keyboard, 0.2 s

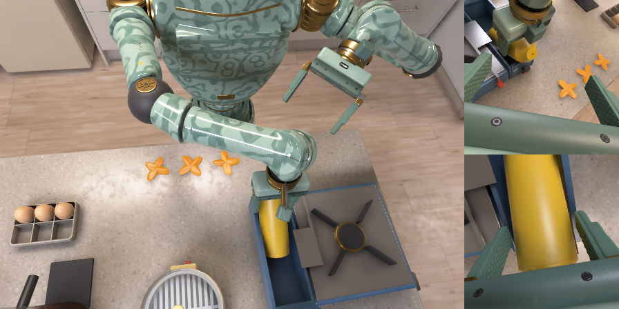R 125 659 200, 1 99 -17, -99 -1 -15, 75. L 188 501 353, -54 55 -64, -77 -2 64, 110. Camera 772, 4 89 45, 100 -4 0

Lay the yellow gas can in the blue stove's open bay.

R> a3 r10 w21 k1
